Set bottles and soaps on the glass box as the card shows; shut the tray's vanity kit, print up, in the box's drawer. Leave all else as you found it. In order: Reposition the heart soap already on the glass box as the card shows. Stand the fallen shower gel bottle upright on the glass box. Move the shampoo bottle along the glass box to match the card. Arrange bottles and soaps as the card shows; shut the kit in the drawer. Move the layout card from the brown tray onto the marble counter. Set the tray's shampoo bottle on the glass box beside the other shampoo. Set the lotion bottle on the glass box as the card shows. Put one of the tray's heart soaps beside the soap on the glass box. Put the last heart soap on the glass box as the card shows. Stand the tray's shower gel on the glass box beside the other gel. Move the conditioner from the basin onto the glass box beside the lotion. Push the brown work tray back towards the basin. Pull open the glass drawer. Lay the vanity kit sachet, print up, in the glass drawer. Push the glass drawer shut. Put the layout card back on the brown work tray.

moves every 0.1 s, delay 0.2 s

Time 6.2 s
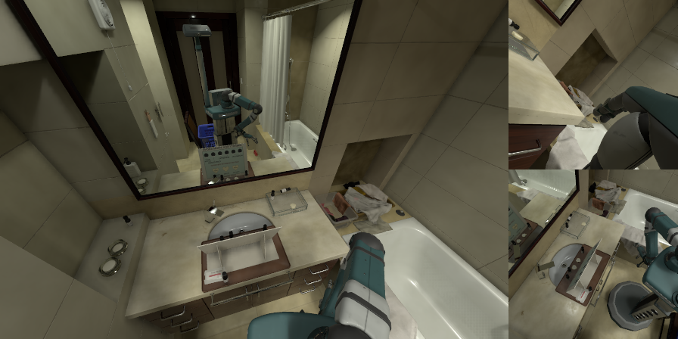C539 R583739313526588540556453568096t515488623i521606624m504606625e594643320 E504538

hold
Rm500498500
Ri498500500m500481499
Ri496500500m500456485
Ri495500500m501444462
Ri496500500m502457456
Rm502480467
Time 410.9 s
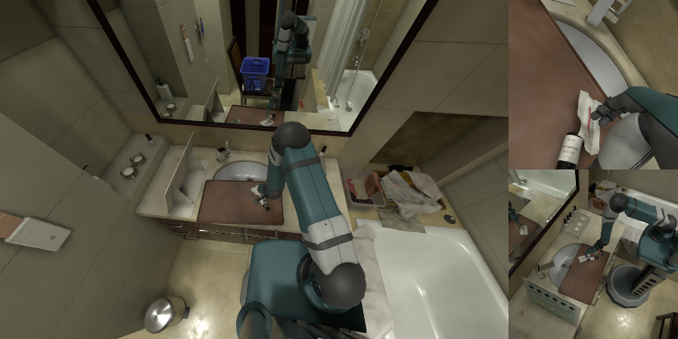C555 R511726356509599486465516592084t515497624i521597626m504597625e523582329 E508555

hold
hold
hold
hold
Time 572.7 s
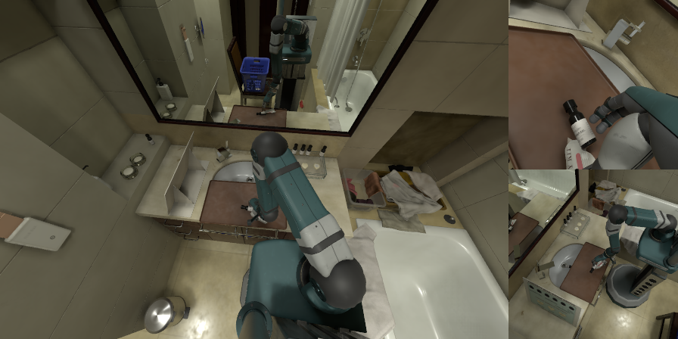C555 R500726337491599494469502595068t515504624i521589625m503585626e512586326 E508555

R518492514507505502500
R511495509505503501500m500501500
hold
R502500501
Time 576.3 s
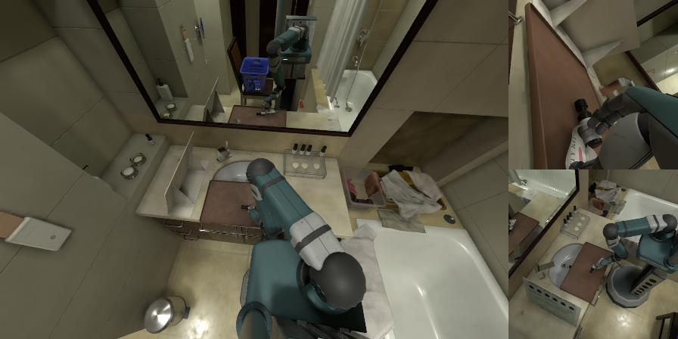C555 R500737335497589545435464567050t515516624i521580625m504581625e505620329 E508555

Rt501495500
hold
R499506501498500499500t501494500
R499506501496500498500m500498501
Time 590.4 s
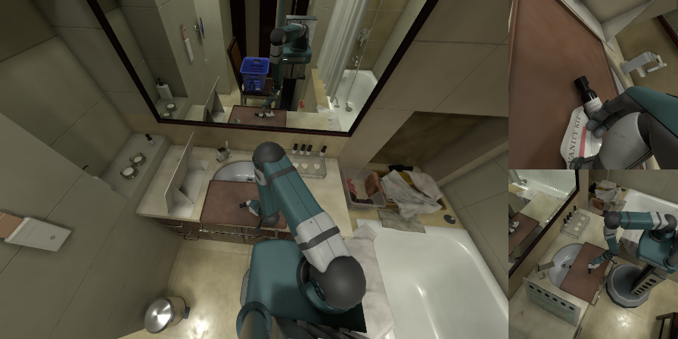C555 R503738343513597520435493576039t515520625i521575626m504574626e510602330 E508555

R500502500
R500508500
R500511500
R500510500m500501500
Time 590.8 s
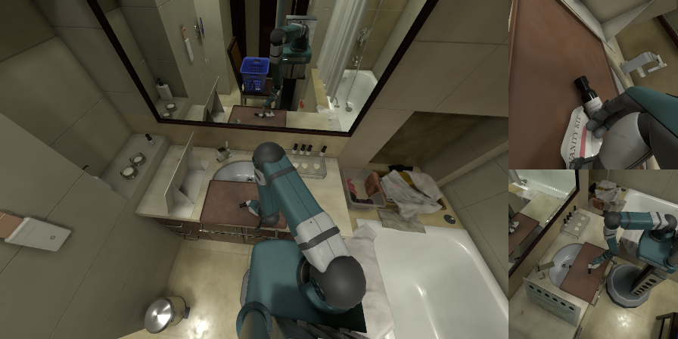C555 R503739343513597520435493576039t515519625i521575626m504574626e510603330 E508555

R500509500m500502499
hold
R499508501t501497501
Ri500499500
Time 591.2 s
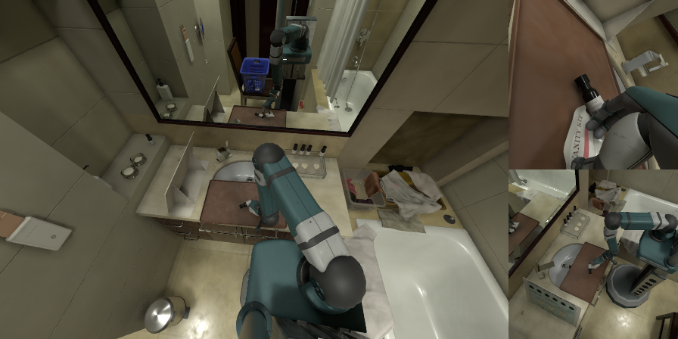C555 R503740343513597519435494576038t515521624i521575626m504574625e510603331 E508555

hold
Rt501497501m500501501
Rt501496501
R500508500i500499499
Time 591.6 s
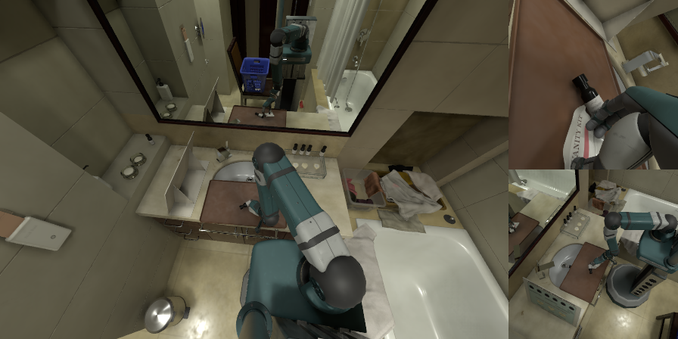C555 R503739343513597519435494576039t515520624i521575626m504574624e510603331 E508555

R500509500t501493501i500502500m500504501
R499511501500500500500i500502500m500505501
R498512502t501489501i500506500m500508501
R498513502500500500500t501488501i500506500m500507500
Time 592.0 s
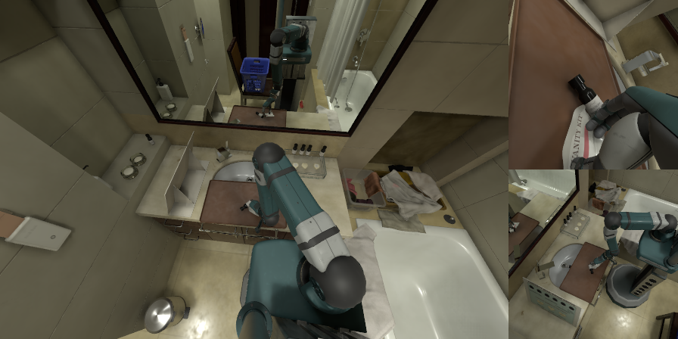C555 R503740344513597519435494576039t515521624i521575625m504575625e510603331 E508555

R497513503t501484501i500509500m500509500
R497513503500500501500t501484500i500509500m500509500
R498514502t501481500i500512500m500511500
R498514502500500500500t501481500i500510500m500511500
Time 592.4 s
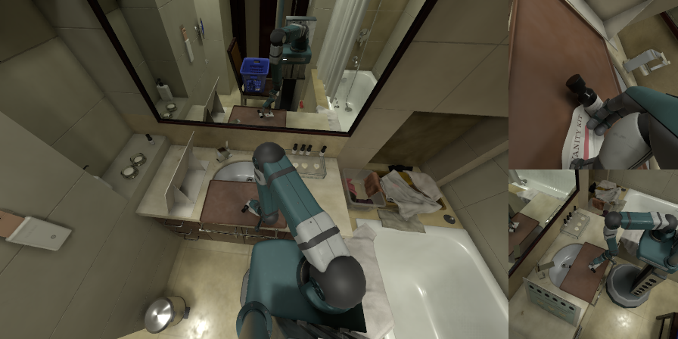C555 R503740345514597518435495576047t515517624i521578625m504580625e510602331 E508555

R497514501t501478499i500510500m501514500
R497514501t501477499i501510500
R497515501t501476498m501514500
R498515501499500500500t501476498i501510499m502513500
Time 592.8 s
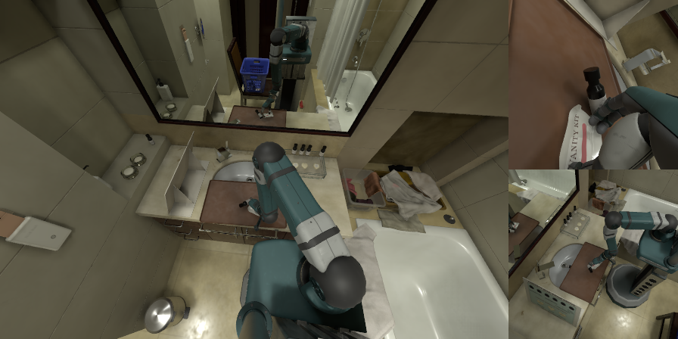C555 R502740346513598518436495576056t515513624i520585625m503584624e510602331 E508555

R498515500t501476498
Rt501476498m502513501
Ri502511499
Rt501476497i502512499m502513501
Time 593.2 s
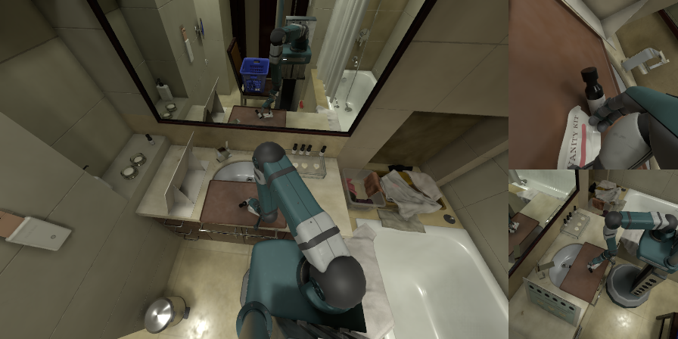C555 R502739346513598517436495577059t515511624i520585625m503586624e510602331 E508555

hold
Rt500487499i501501500m501504501
Rt500499501i500495501m500499501
Rt500506501i500490500m500496500
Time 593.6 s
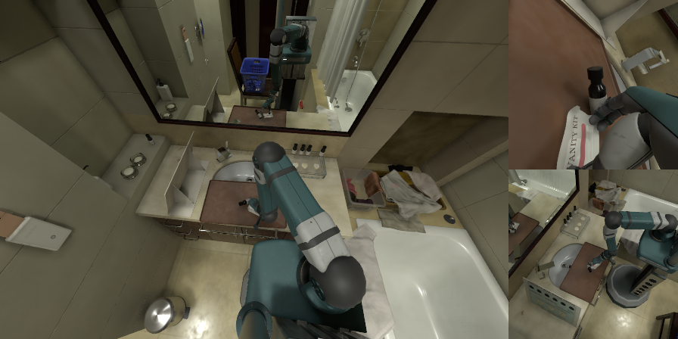C555 R502739346513598517437495577061t516510624i521586625m504587625e510602331 E508555

Rt500508501i500490500m501496500
R498514500t500506500i500492499m501496500
Rt500504500
Rt500502500
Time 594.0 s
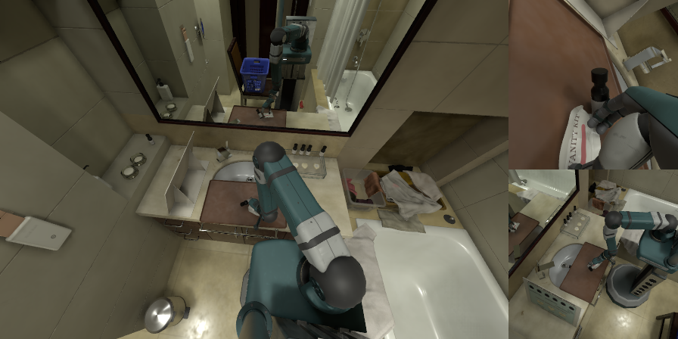C555 R502740346514598516436497577051t515513624i521579625m504580625e510601331 E508555

Rm500499500
hold
Rt500502501
Ri501498501
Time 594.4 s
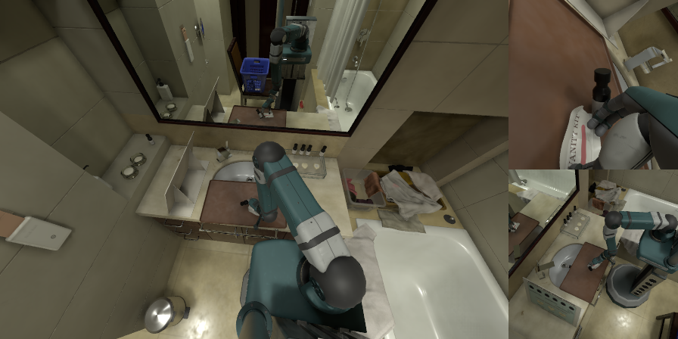C555 R502740346514598516436497577050t515513624i520578625m504577625e510601331 E508555

R498513500502499501500
Rt500500501
hold
Rm500500501
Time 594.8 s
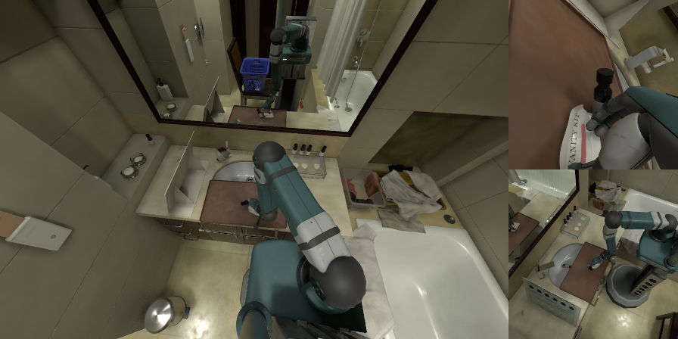C555 R502740346514598515436497577047t516513624i521574625m504577624e510601331 E508555

hold
hold
hold
hold
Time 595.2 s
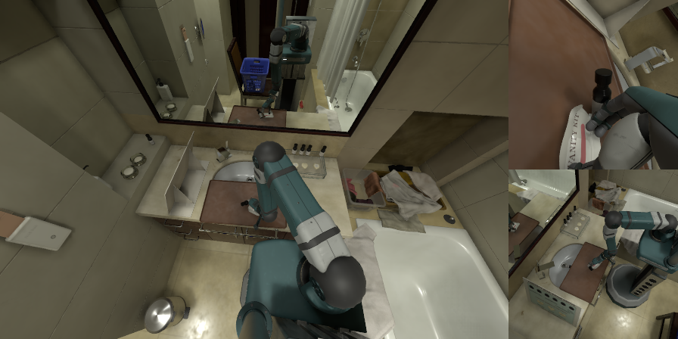C555 R502740346514598515436497577047t516513624i521574625m504576625e510601331 E508555

hold
hold
hold
hold
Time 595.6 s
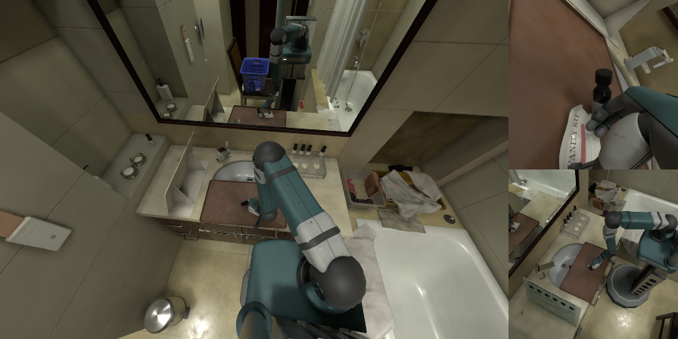C555 R502740346514598515436497577046t516513624i521574625m504576625e510601331 E508555

hold
hold
hold
hold
